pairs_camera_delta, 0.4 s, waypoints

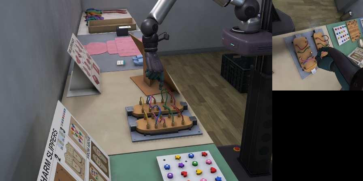R 66 -51 1328, -31 71 64, 54 68 -49, 0, tips 33 78 95, 29 110 122, 5 40 64, -10 37 59, -22 37 55. Base. Camera 689, -4 -91 -42

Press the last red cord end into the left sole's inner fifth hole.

position x=+60 y=-46 z=-35 rotation rx=+0.1 ry=+0.1 rz=-0.1 thumb thumb_x=+1 thumb_y=+1 thumb_z=+0 index index_x=+0 index_y=+0 index_z=+0 middle middle_x=+0 middle_y=+0 middle_z=+1 ring ring_x=+0 ring_y=+0 ring_z=+0 little little_x=+0 little_y=+0 little_z=+1
